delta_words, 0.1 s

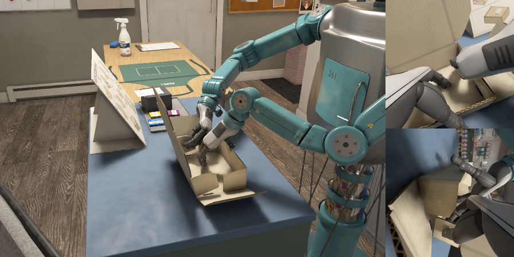R -17 535 947, -68 69 -24, 30 -4 -95, 0, tips 13 39 124, 21 52 124, 5 52 125. L 77 544 904, 14 90 40, 87 -31 39, 92, tips 14 10 124, 21 -94 127, 6 -99 125. Base. Camera 1430, 0 45 89, 100 0 0

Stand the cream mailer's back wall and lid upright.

R right 1 down 12 away 2 tipaway 1t507517493i499492496m500492497 L left 1 down 8 near 2 tipright 2 close 16t501489503i500500500m498501501 B500500500
